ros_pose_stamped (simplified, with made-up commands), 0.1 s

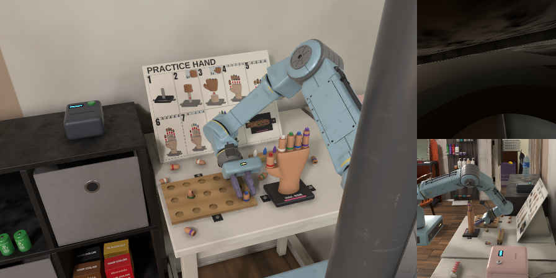R 434 97 26, -88 0 -48, 0 -100 0, 26. Base. Camera -216 359 608, 83 -23 -51, -28 -96 -3
pose: {position: {x: 0.4341, y: 0.0968, z: 0.0260}, orientation: {x: -0.860, y: -0.001, z: 0.510, w: 0.002}}
gripper: {position: 0.0260}
base: {forward: 0.0000, left: 0.0000, turn_left: 0.000}

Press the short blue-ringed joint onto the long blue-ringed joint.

pose: {position: {x: 0.4348, y: 0.0973, z: 0.0347}, orientation: {x: -0.861, y: 0.002, z: 0.508, w: 0.000}}
base: {forward: 0.0000, left: -0.0001, turn_left: 0.000}
